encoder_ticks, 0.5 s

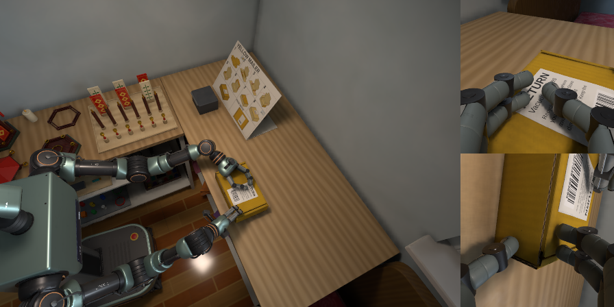R joints 36 -10 98 11 -85 -20, 698 -104 62, 72 35 -59, 53 26 80, 36, tips 0 -27 146, 12 26 146, -12 26 146. L joints 58 -5 50 56 -63 28, 787 0 89, 52 -80 -30, -85 -53 -5, 9, tips 0 13 146, 12 -12 147, -12 -14 147. Torso joints 489. Base. Camera 548 -367 1082, 19 47 -86, 95 -32 4
2463,1937,3166,2175,1083,1826,36,0,-27,146,12,26,146,-12,26,146,2703,1987,2619,2685,1326,2369,9,0,13,146,12,-12,147,-12,-14,147,489,0,0,2048

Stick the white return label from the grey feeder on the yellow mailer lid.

2446,1939,3160,2178,1105,1819,36,0,-27,146,12,25,146,-12,25,146,2703,1989,2610,2686,1327,2367,8,0,14,146,12,-13,147,-12,-13,147,489,0,0,2048
